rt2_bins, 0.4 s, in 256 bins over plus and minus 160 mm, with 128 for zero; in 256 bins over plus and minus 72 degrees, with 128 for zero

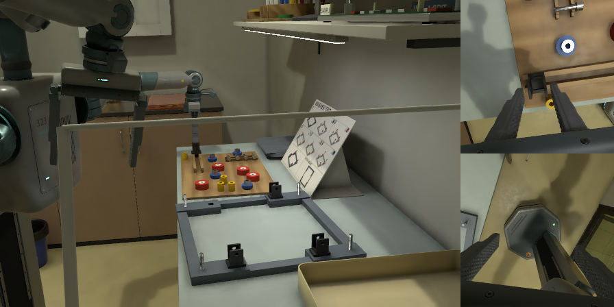R 334 -224 356, -21 0 -98, -85 -50 18, 128. L 250 876 97, -1 0 -100, 27 -96 0, 45. Base. Camera 710 -953 594, -16 94 -29, 99 16 -3

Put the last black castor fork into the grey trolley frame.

0 128 128 128 128 128 128 0 128 128 103 128 128 128 165 128 128 128
